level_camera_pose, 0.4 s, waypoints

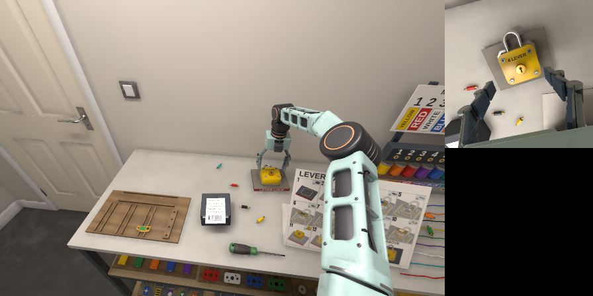R 227 656 664, 0 100 -1, 100 0 -7, 101. Base. Camera 773, 0 63 77, 100 0 0
R557664416500600499600500493101 B500500500

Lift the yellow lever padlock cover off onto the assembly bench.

R559669419499600500600501502100
